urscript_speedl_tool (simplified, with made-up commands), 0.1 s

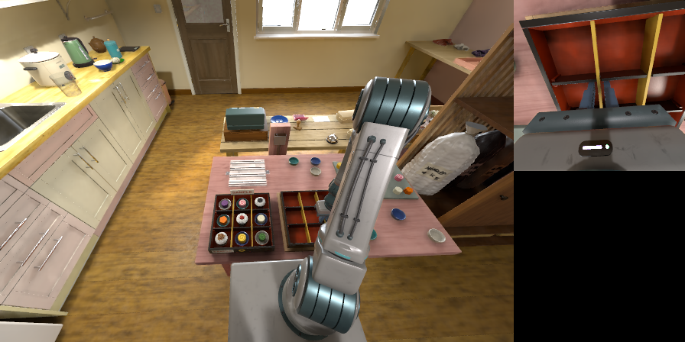R 293 733 367, 0 100 0, -100 0 -3, 16. Base. Camera 1570, 0 75 66, 100 0 0

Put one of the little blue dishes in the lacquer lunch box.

speedl(in_tool([-0.005, 0.001, -0.059, 0.00, 0.00, 0.00]), a=5)
rq_move(217)
set_base([0.000, 0.000, 0.00])
